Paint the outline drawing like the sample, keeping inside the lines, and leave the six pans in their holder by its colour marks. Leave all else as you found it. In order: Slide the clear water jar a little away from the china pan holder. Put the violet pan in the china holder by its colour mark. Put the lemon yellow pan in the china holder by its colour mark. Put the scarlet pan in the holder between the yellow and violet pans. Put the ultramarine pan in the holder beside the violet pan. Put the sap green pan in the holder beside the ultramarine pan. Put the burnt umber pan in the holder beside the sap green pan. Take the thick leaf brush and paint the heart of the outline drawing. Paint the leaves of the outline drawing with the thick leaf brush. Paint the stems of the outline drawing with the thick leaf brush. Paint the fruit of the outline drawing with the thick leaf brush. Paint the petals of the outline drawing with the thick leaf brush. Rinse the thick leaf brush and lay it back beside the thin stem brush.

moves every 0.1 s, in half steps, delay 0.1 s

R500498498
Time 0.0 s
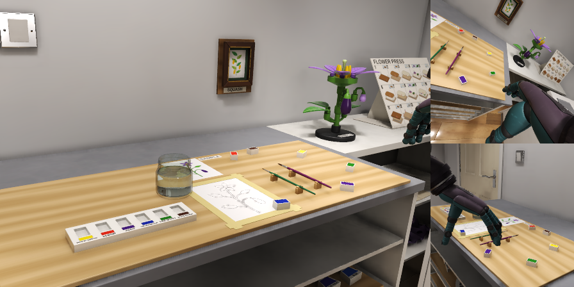C517 R617560449500600500480500598096t515488623i521606624m504606625r487607622l472604602e636437371

B504502500
B516506500
B531512500
B543517500
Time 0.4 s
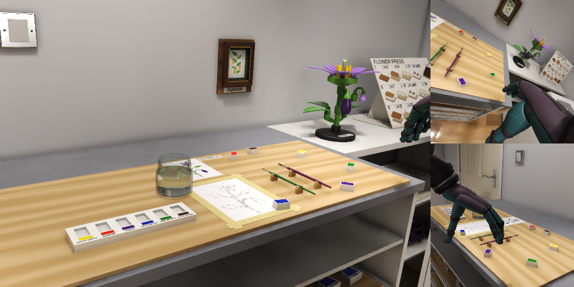C517 R615559452500600500480500598096t515488623i521606624m504606625r487607622l472604602e635437374

R496504506 B549520500
B550521500
B545519500
B535514500
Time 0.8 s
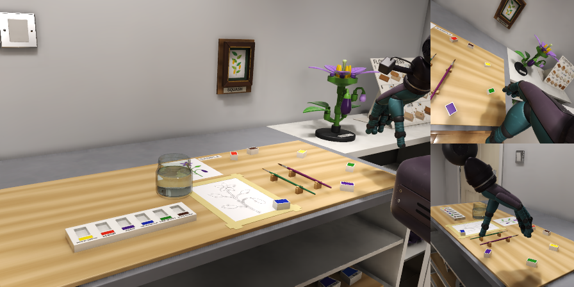C517 R600560474500600500480500598096t515488623i521606624m504606625r487607622l472604602e620437396

B522508500
hold
hold
hold
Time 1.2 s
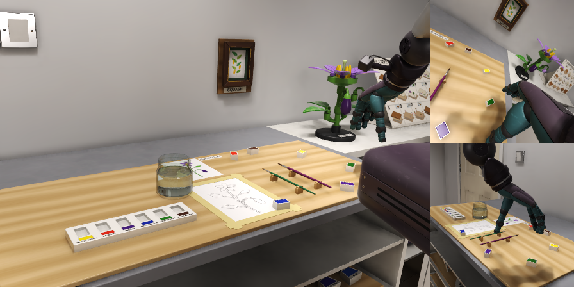C517 R597560478500600500480500598096t515488623i521606624m504606625r487607622l472604602e617437401

hold
hold
hold
hold
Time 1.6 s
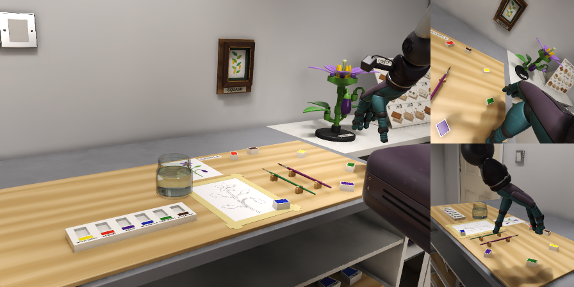C517 R597560479500600500480500598096t515488623i521606624m504606625r487607622l472604602e617437401

hold
R500500498
R500512498e500514502
R500530498e500530500
R500546498e500546502
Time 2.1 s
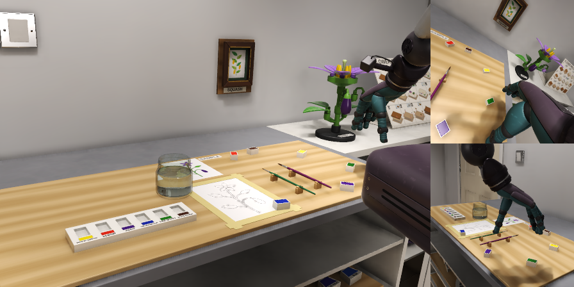C517 R597561479500600500480500598096t515488623i521606624m504606625r487607622l472604602e617439402

R500558498e500554508
R500558498e498554508
R502554498e500552506
R502548498e500548500
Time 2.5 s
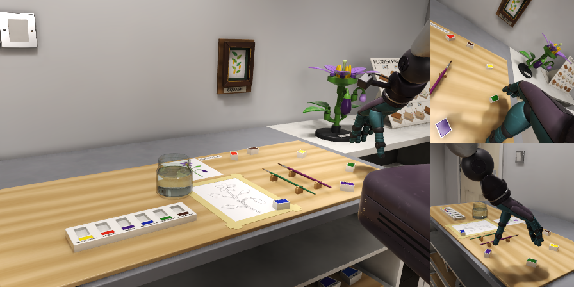C517 R597571479500600500480500598096t515488623i521606624m504606625r487607622l472604602e617449403

R502536498e502544490
Re500528488
hold
hold
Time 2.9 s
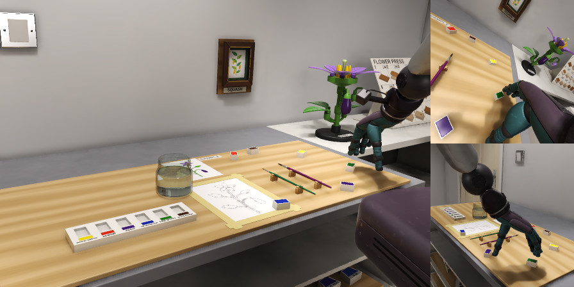C517 R597577479500600500480500598096t515488623i521606624m504606625r487607622l472604602e617454401

hold
hold
hold
hold
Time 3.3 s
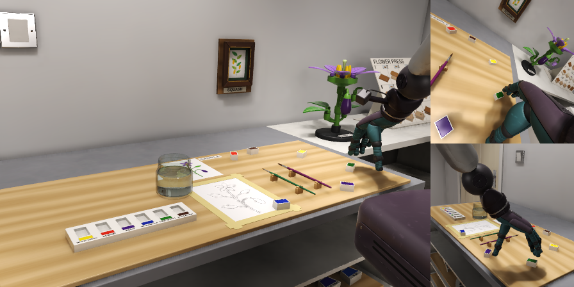C517 R597577479500600500480500598096t515488623i521606624m504606625r487607622l472604602e617454401

R498500498
R492500500500498500500
R484498501
R476498505498496498500
R468496507498494498500
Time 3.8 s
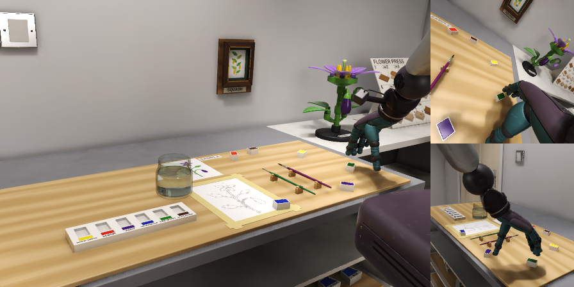C517 R595577479500600499479501598096t515488623i521606624m504606625r487607622l472604602e615454402

R458496508498492498500
R448496508498492498500
R438494507498492498500
R428492507498490498500
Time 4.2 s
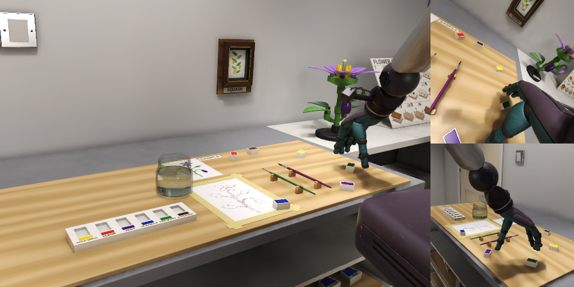C517 R586577481502600498474502597096t515488623i521606624m504606625r487607622l472604602e609454404

R420490505498488498500
R412488504498486498500
R404486500498486498500e434500501
R396484498500484498500
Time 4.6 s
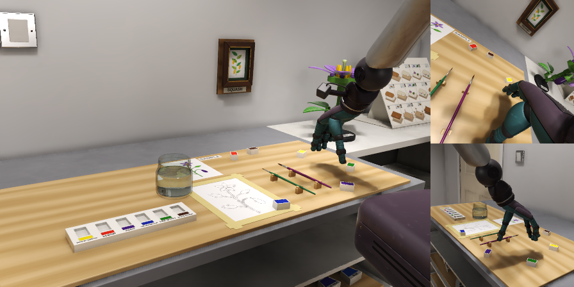C517 R570575482504600497467504594096t515488623i521606624m504606625r487607622l472604602e599454405

R388482491500484498500
R384480487500482498500
R379476481500482498500e427500481
R375474473500482500500e427498475
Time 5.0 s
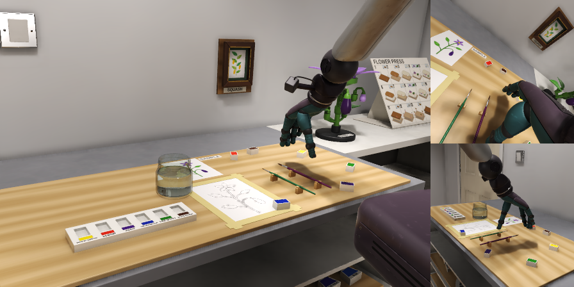C517 R550572480505600497457505590096t515488623i521606624m504606625r487607622l472604602e586454403

R371472465502482500500e429498469
R374470459502480502500e435500467
R376468453502480502500
R378468447502480502500
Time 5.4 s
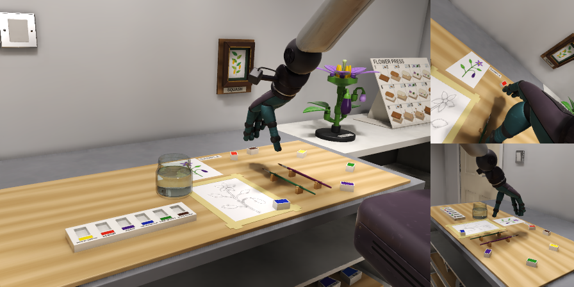C517 R526567474505600498446504584096t515488623i521606624m504606625r487607622l472604602e574454397

R382466441502482502500e450500458
R388468437500482504500e452500456
R395466436500482504500e458500454
R403468434500482504500e464500456
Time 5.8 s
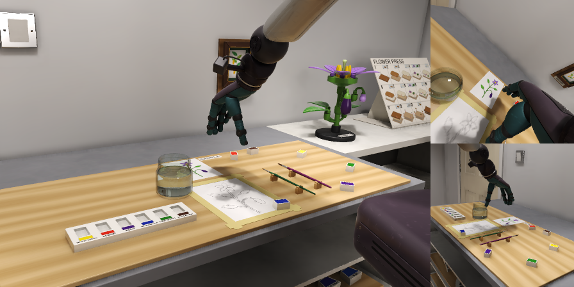C517 R505561463504600499437503577096t515488623i521606624m504606625r487607622l472604602e565454389

R413470434502484504500e472500459
R423472437502486504500e476500461
R432474441500488504500e479500465
R444476448500488504500e483500469
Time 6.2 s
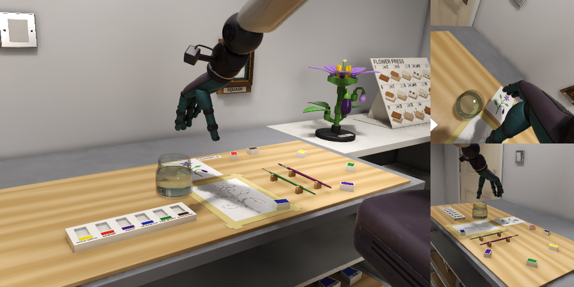C517 R491556453502600500430501572096t515488623i521606624m504606625r487607622l472604602e562454383

R456480456500490504500
R465484465500492502500
R477488473
R489492484
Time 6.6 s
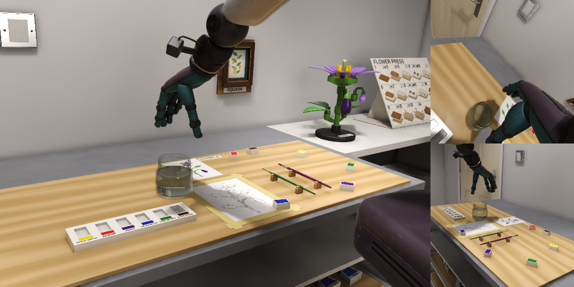C517 R482553445501600500426500567096t515488623i521606624m504606625r487607622l472604602e559454378

hold
R500496498500500502500
R502498498
hold
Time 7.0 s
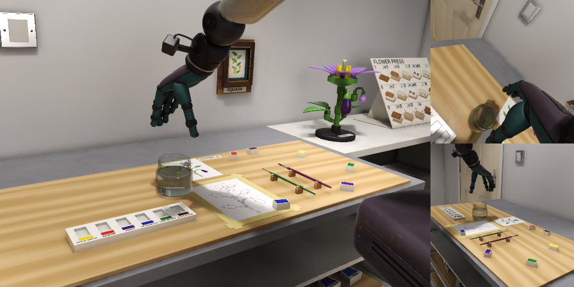C517 R481553444500600500426500567096t515488623i521606624m504606625r487607622l472604602e559454377

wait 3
R504498498
R506496496
hold
hold
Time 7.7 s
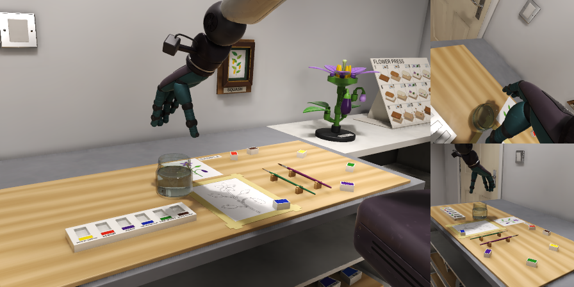C517 R482552444500600500426500567096t515488623i521606624m504606625r487607622l472604602e559453377

hold
R502504500t500501500i500499500m500499500r500499500l500499500
R502524500500504500500t500505501i500495501m500495500r500495500l500497502
R502550500500510500500t500504501i500495501
R502566498500510500500t500504501m500495500r500496500
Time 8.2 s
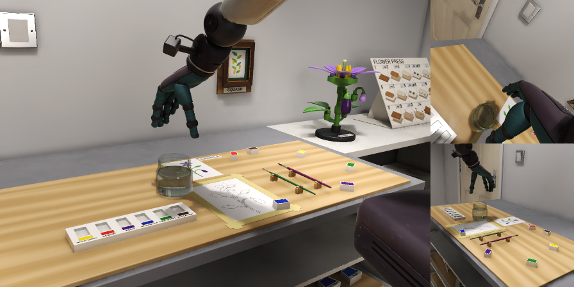C517 R482555444500600500427500568096t515491624i521602625m504604625r488604622l472603603e557455377

R502564498500508500500r500498500l500498501
R502540498
R502518498
hold
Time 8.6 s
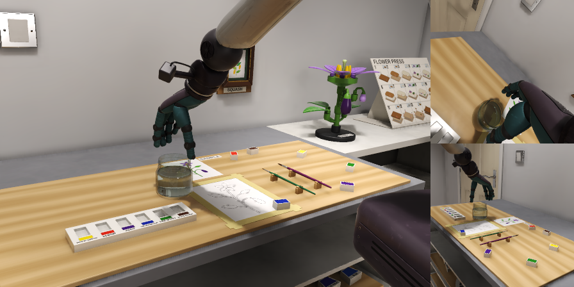C517 R482565444500600500430500572092t515493624i521600625m504600625r488601622l472600604e552458379

hold
hold
R502510498
R502522498
R502530498
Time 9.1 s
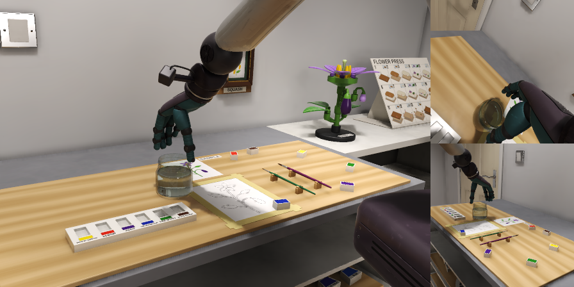C517 R482566444500600500430500572092t515494624i521600625m504600625r488601622l472600604e552458379

R502528500
R502518498
hold
R504502498
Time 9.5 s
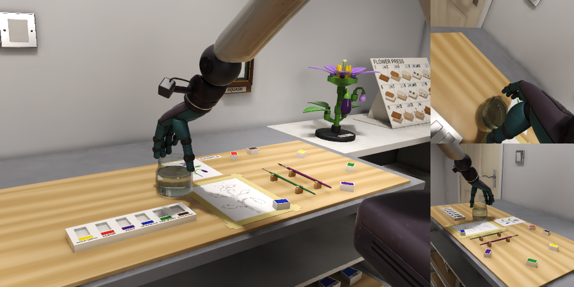C517 R481571444500600500430500572092t515494624i521600625m504600625r488601622l472600604e550460381

hold
hold
Rt500506500i500494500m500494500r500494500l500499501
Rt500512500i500488500m500488500r500488500l501494503
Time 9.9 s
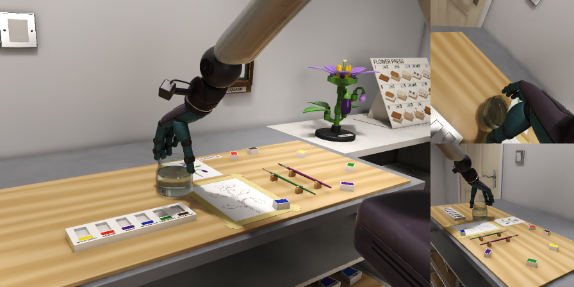C517 R482571444500600500430500572091t515494624i521600625m504600625r488601622l472600604e550460381

Rt500511500i500488500m500488500r500488500l501493503
Rt500511500i500489500m500488500r500488500l501490504
Rt500503500i500499500m500498500r500494500l500491502
Rt500507500i500497500m500498500r500495500l500491501
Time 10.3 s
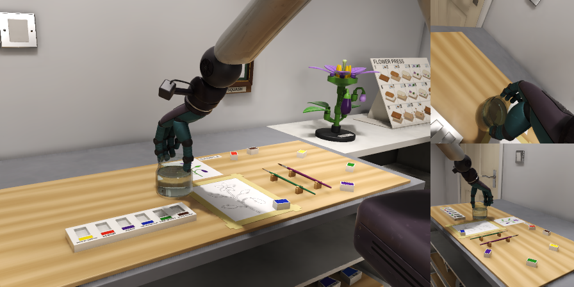C517 R482571444500600500430500572064t515507625i521586625m504586625r488585622l473590609e550460381

Rt500515500i500493500m500498500
Rt501524497i500488499m500494499r500498500
R500496500i500488499
R494488502t502523497i499486499m500492499r500497500l500498500
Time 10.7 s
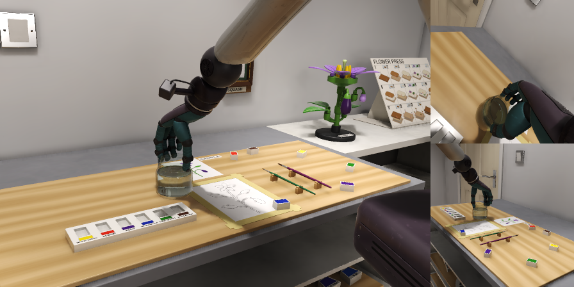C517 R482571444500600500430500572061t515510625i521587625m504586625r488582622l473584609e550460381

R484478505i499485499m500491499
R468478509t502521497
R455486512
R455498514
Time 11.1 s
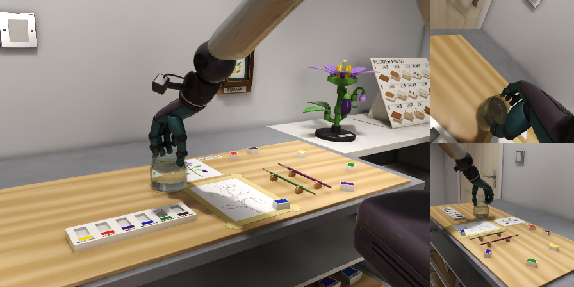C517 R476569446500600500430501572061t516510625i521586625m504586625r488580622l473582609e547462381

R463504513
R482508507
R494508502
hold
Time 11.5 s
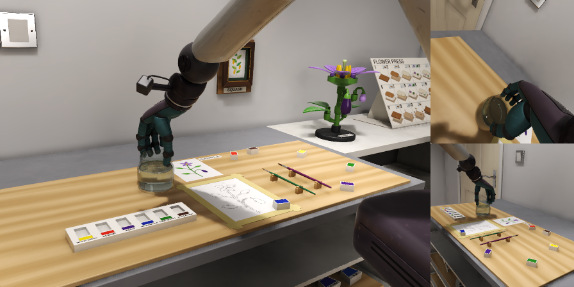C517 R471571448500600499430501572061t516510625i521586625m504586625r488580622l473582609e544464382

hold
Rt500522497
hold
hold
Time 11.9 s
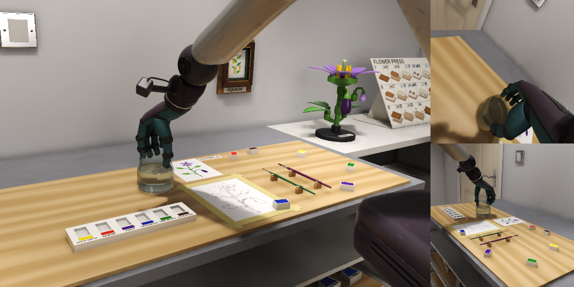C517 R471571448500600500430500572061t516510625i521586625m504586625r488580622l473582609e544465382

R502498498t500511499i500492500m500496499
Rt501500500i500499500m500499500
Rt500498500i500502500m500502500r500502500l500502500
Rt500496500i500505500m500504500r500505500l500504500
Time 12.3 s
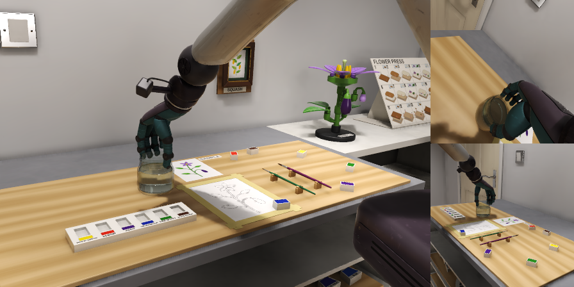C517 R471571448500600500430500572064t516508624i521587625m503586625r488580622l473582609e544465382

Rt500489500i500511500m500511500r500516500l501510499
Rt500485499i500511500m500511500r500516500l500515496
Rt500490500i500506500r500513500
hold
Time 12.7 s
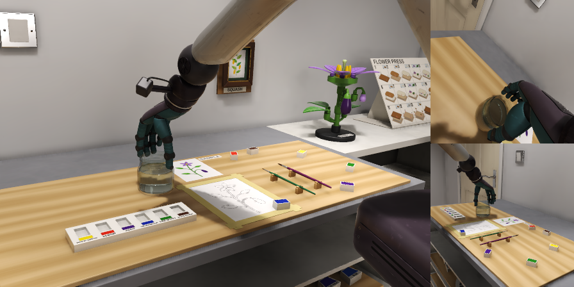C517 R471571448500600500430500572089t516495624i521599625m503598625r488597622l473597606e544465382

R504488498t499501500m501500500
R504466498
R502446498
R502436498
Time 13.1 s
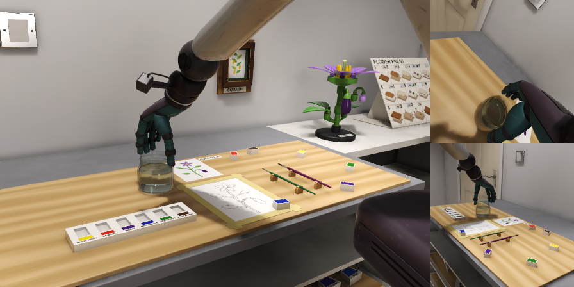C517 R471568448500600500430500572088t515496624i521598625m504598625r488599622l472599605e544464381

R502448498
hold
hold
hold
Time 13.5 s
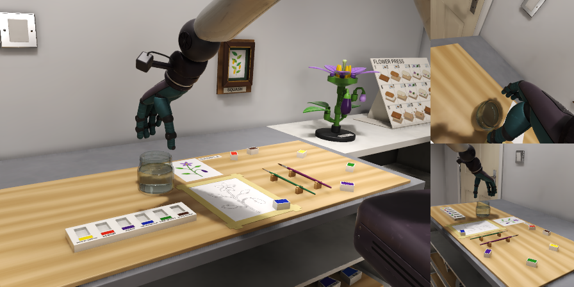C517 R472560448500600500430500572088t515496624i521598625m504598625r488599622l472599605e548461379

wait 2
Rm500499500
Rt500498500i498502500m500486498r500493500l500498501
Rt500495499i496505499m500459483r500468493l501483505
Rt500493499i495506498m501452464r501447471l505452496
Ri496505499m502463453r502451449l507442470
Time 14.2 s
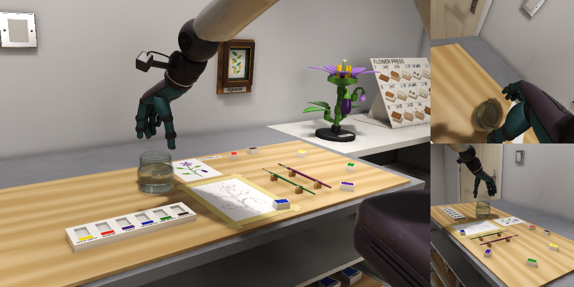C517 R471560448500600500430500572078t515493624i518602625m504570617r488578619l473589608e548461379

Rr502473456l505460452
Rr500495475l501487462
Rm500499495r501500494l499502482
Rr500500498l500501494
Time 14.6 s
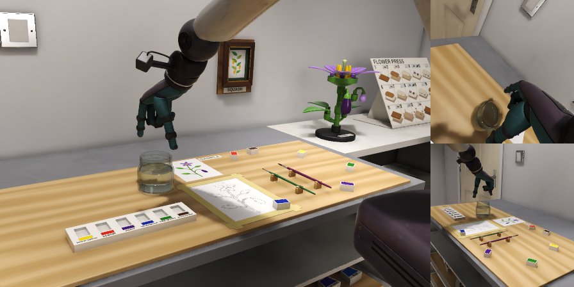C517 R471560448500600500430500572072t515488623i516606624m506544576r489540570l478539564e548461379

Rr501499497
Rr500500496
Rr500500498
Rr500500499
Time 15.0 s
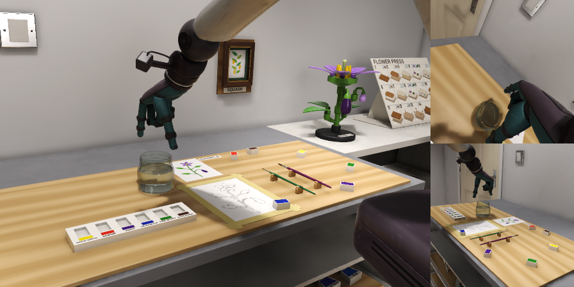C517 R471560448500600500430500572071t515488623i515606624m506544574r490540567l478539560e548461379

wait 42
R506496498i500498501
R522490501502498500500t500511501i499483501
R546484504502494500500
R580492507502488502500t500514501i500487501
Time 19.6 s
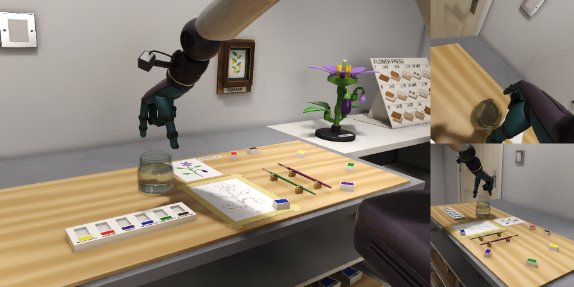C517 R474559448500600501429500571056t515497624i515591625m506544574r490540567l478539560e550459379

R608506510500484502500t500512500i500488500
R622516511500484502500t500512500i500494500
R622516511500484500500t500512500
R622516509500482500500t501507500i501496500r500500499l501500499e602480550
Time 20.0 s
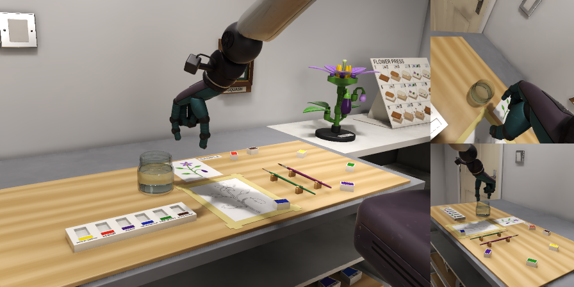C517 R494561450499600501423499563038t515510624i515582625m506544574r490540567l478539560e568453388

R624518511500482502500t500501500i500496500l501500500e604486548
R624518511500482502500t500501500e604492544
R620518513500482502500t500499500e604498540
R618516513502482500500t500505500i500494500l500500499e609502536
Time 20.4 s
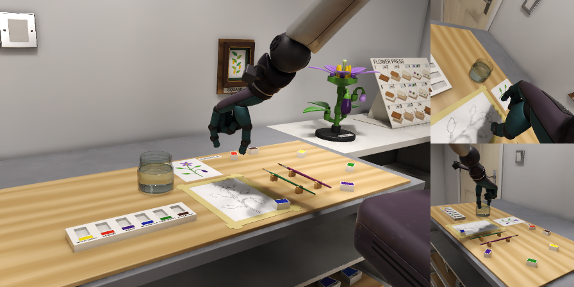C517 R516565452498600501416498555033t515513625i515579625m506544574r490540566l479539560e586451396

R620516511502482500500t500501500i501500500l500500499e611508531
R622516511502482502500t500501500i500501500l499500500e611512525
R626518511500482502500l500500501e607516516
R628518513500484502500
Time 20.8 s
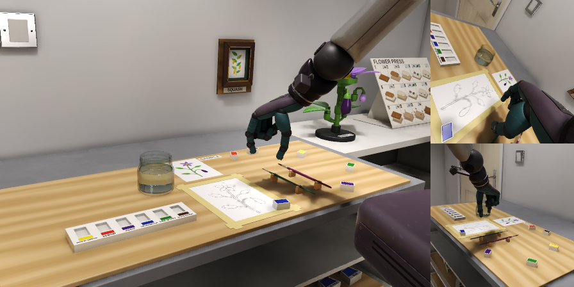C517 R537568454497600501411497545031t515515625i515578625m506544574r490540566l478539559e606453401

R628518513500484500500l501500500
R628520513500482500500
R626520511500482502500
R626520511500482502500
